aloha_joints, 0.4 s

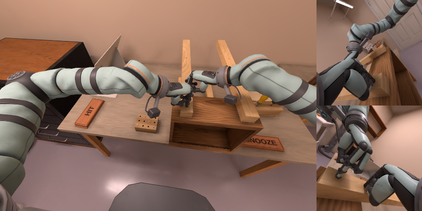R joints 61 57 -43 115 94 -54 22, 477 -49 1044, 10 35 -93, 48 80 35, 0, tips 18 37 67, 14 42 105, 5 37 62. L joints 77 50 -61 125 73 -55 55, 405 -40 1045, 8 -33 -94, -47 81 -33, 0, tips 17 -37 68, 15 -39 104, 5 -37 62. Torso joints 250. Base. Head 8 44. Camera 129 14 1370, 62 10 -78, 13 -99 -1
[1.344, 0.872, -1.061, 2.189, 1.269, -0.953, 0.967, 0.00, 0.017, -0.037, 0.068, 0.015, -0.039, 0.104, 0.005, -0.037, 0.062, 1.072, 0.994, -0.758, 2.012, 1.646, -0.949, 0.382, 0.00, 0.018, 0.037, 0.067, 0.014, 0.042, 0.105, 0.005, 0.037, 0.062, 0.250, 0.000, 0.000, 0.000, 0.136, 0.775]

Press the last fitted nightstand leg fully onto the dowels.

[1.315, 0.849, -1.080, 2.171, 1.234, -0.945, 0.958, 0.00, 0.018, -0.037, 0.068, 0.014, -0.040, 0.105, 0.005, -0.037, 0.062, 1.046, 0.978, -0.773, 1.989, 1.629, -0.937, 0.349, 0.00, 0.018, 0.038, 0.068, 0.014, 0.040, 0.105, 0.005, 0.037, 0.062, 0.248, 0.000, 0.000, -0.001, 0.137, 0.774]
